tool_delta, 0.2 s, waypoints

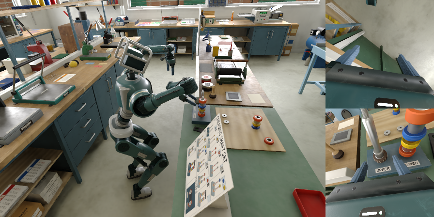R 207 718 1204, 83 54 -15, -18 0 -98, 72. L 44 645 1623, 0 100 0, -31 0 95, 110. Base. Camera 807, -2 54 84, 100 4 0

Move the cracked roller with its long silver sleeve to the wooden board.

R500500518499500501500 B500500500
